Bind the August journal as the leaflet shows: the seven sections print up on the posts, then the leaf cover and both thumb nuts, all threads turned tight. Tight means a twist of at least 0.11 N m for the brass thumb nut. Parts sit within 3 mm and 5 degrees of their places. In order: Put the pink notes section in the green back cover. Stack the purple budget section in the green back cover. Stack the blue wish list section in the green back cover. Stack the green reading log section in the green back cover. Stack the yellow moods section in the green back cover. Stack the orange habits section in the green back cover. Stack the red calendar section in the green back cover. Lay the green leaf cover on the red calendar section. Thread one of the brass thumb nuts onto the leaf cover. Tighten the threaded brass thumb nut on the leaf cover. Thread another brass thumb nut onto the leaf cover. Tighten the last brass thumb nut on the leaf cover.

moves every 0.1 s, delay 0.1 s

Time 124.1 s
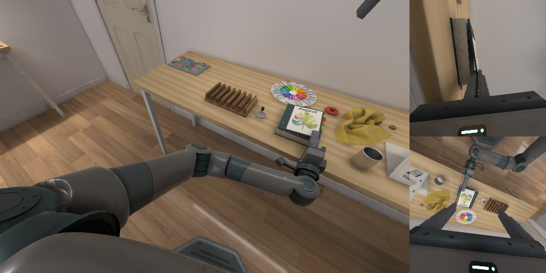C549 R585518335491594532406482529128e640500262 L606611355553500585491401505003e490614325 E519549

L498501500
hold
L499500499
hold
L499500500
hold
L499498500
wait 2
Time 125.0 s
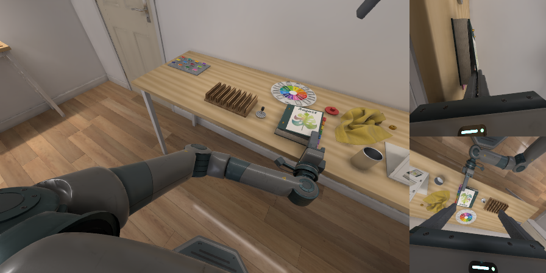C549 R585518335491594532406482529128e640500262 L606612355553500585491401505003e490614325 E519549

L499497500
L499495500
L499493500
L499492500
L499491500500500500500
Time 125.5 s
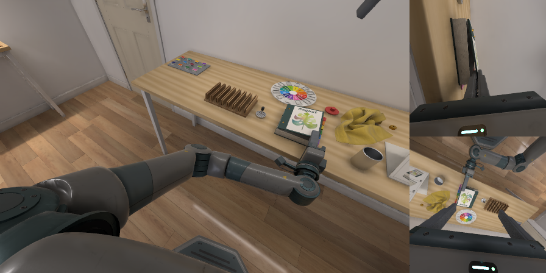C549 R585518335491594532406482529128e640500262 L606611355553501585491401506003e490614325 E519549

L500491500
L500494499
L500498498
L500501498
L501501498
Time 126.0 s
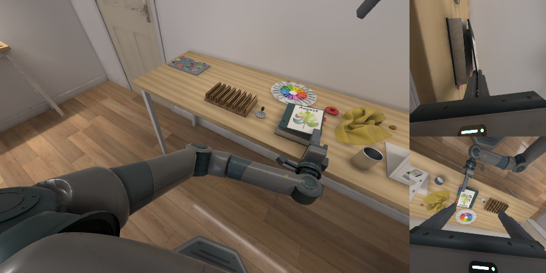C549 R585518335491594532406482529128e640500262 L606609354553501585491401506003e491613326 E519549

L501500499
L501500500
L501499501
L500499502
L499499502
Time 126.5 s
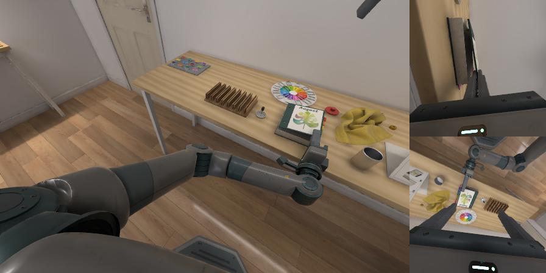C549 R585518335491594532406482529128e640500262 L607610355552500585491401506003e491614325 E519549

hold
L498499502
L497499502
L496499501
hold
L497499500
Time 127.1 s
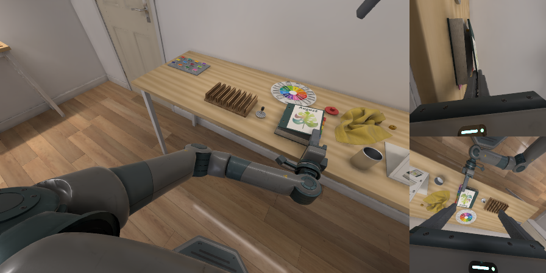C549 R585518335491594532406482529128e640500262 L606610355553500585491401506003e490614326 E519549

L497499499
L498499498
hold
L499499498
L500499498
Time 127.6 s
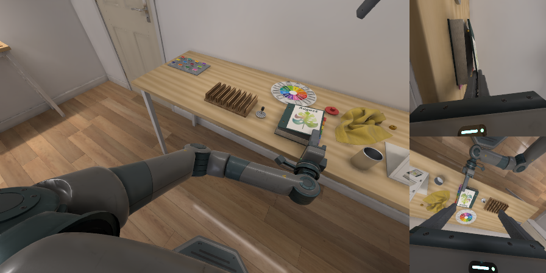C549 R585518335491594532406482529128e639500262 L606610354553500585491401506003e490614326 E519549

L501499498
hold
L501499499
L501499500
L501499501
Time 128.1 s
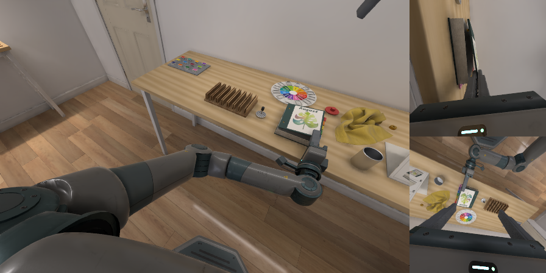C549 R585518335491594532406482529128e640500262 L606610354553501585491401506003e491614325 E519549

L500499502
L499500502
L498500501
L497500500
L497500499
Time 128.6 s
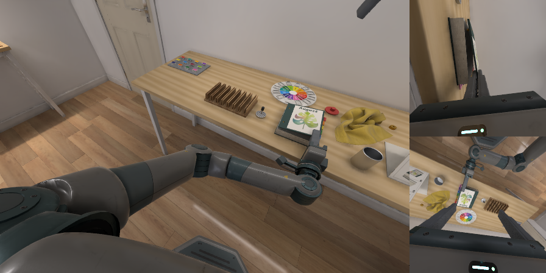C549 R585518335491594532406482529128e640500262 L606610355553500585491401506003e491614325 E519549

hold
L499499498
L500499498
L501499499
L500500500
